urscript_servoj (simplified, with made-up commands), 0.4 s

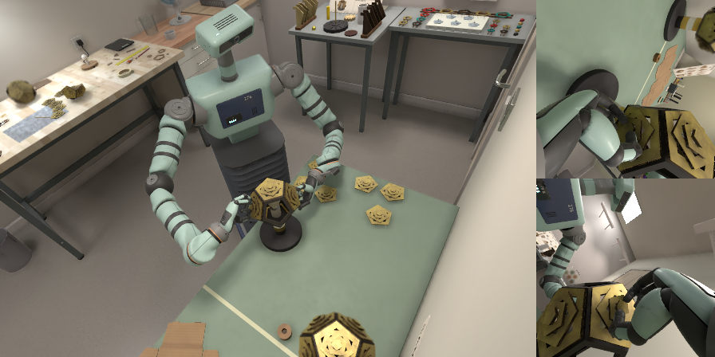R joints 74 48 -59 52 -41 113 34, 548 -133 219, -15 86 -48, -35 41 84, 8, tips 15 24 91, 15 52 92, 5 37 57. L joints 33 28 -24 102 96 -47 133, 531 6 144, 20 -87 44, -37 35 86, 7, tips 15 -25 90, 15 -52 92, 5 -37 56. Torso joints 218. Base. Camera 1117 -202 927, -67 16 -73, 39 91 -16
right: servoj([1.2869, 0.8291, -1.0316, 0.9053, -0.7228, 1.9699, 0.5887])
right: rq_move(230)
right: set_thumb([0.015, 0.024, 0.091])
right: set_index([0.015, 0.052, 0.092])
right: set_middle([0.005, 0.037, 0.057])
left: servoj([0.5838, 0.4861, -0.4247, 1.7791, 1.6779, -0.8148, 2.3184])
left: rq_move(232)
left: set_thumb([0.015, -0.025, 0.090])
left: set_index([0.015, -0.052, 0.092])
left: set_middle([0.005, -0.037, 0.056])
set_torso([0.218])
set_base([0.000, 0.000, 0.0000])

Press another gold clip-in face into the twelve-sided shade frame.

right: servoj([1.2779, 0.8169, -1.0292, 0.9244, -0.7114, 1.9309, 0.6017])
right: rq_move(255)
right: set_thumb([0.015, 0.027, 0.090])
right: set_index([0.015, 0.048, 0.090])
right: set_middle([0.005, 0.037, 0.056])
left: servoj([0.6061, 0.4734, -0.4394, 1.7754, 1.6430, -0.8062, 2.3526])
left: rq_move(255)
left: set_thumb([0.014, -0.028, 0.089])
left: set_index([0.016, -0.048, 0.090])
left: set_middle([0.005, -0.037, 0.057])
set_base([0.000, 0.000, -0.0003])
